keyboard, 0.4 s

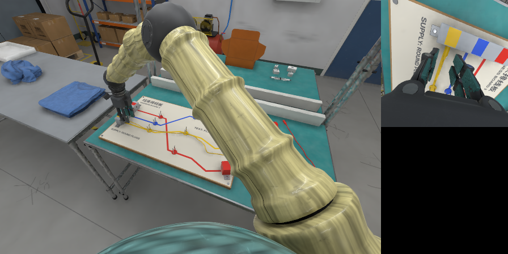R -342 601 676, -3 100 2, 36 -1 93, 36. Camera 660, 0 71 70, 100 0 0

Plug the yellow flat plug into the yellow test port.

> d77 r36 s20 i11 q30 j2
